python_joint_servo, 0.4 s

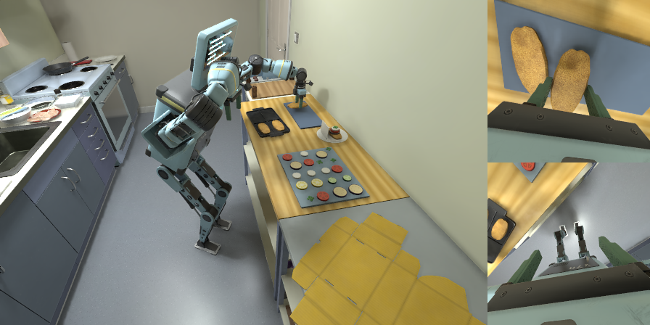R joints 154 21 -77 114 131 -98 99, 296 -45 306, 0 0 -100, 0 -100 0, 110. L joints -24 115 31 67 114 -75 21, 494 624 58, 0 0 -100, 51 -86 0, 61. Torso joints 391. Base. Camera 725 -986 823, -30 72 -62, 94 35 -6
right.servo_j([2.682, 0.375, -1.347, 1.993, 2.291, -1.703, 1.737])
right.gripper.move(0.110)
left.servo_j([-0.425, 2.000, 0.540, 1.166, 1.989, -1.308, 0.366])
left.gripper.move(0.061)
torso.move(0.391)
base.move(0.000, 0.000, 0.000)

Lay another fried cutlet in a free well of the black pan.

left.servo_j([-0.124, 1.773, 0.465, 1.523, 1.752, -1.429, 0.276])
left.gripper.move(0.060)
